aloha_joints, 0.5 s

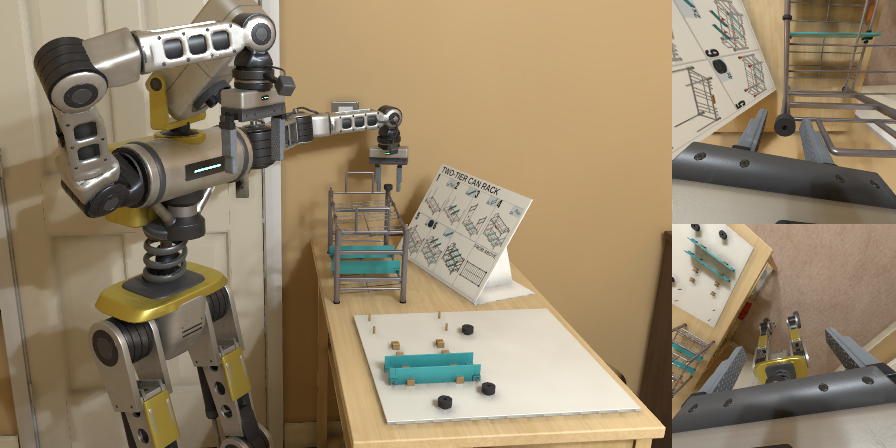R joints 146 31 -105 100 -40 98 -113, 326 -102 476, 0 0 -100, 0 -100 0, 110. L joints 95 113 -90 56 -94 91 -122, 101 760 207, 3 2 -100, -91 -42 -3, 46. Torso joints 458. Base. Camera 1093 -995 742, -53 79 -31, 83 56 1
[1.662, 1.965, -1.569, 0.974, -1.635, 1.592, -2.128, 0.42, 2.555, 0.533, -1.830, 1.748, -0.707, 1.708, -1.980, 1.00, 0.458, 0.000, 0.000, 0.000]

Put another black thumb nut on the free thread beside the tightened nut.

[1.632, 1.949, -1.321, 1.093, -1.730, 1.796, -1.881, 0.42, 2.554, 0.533, -1.831, 1.749, -0.708, 1.706, -1.979, 1.00, 0.458, 0.000, 0.000, 0.000]
